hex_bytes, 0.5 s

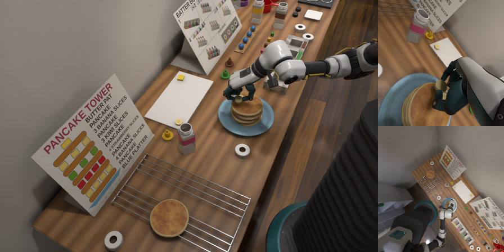R 144 792 759, -1 100 0, -100 -1 8, 13, tips 17 26 107, 17 64 108, 7 43 73, -10 40 65, -21 39 58. Base. Camera 1760, -3 77 63, 100 4 0

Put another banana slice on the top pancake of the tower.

85C6DC9487FC7FE7DDE37800800800800800800800800800800800800800800800800800800
